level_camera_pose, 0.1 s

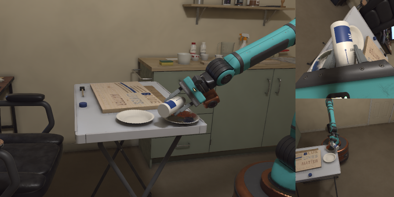R 103 341 1004, -78 62 -8, -59 -71 38, 52. Camera 413, 1 30 96, 100 -3 0
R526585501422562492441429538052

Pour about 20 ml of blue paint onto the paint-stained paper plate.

R526584501420559490442429541045
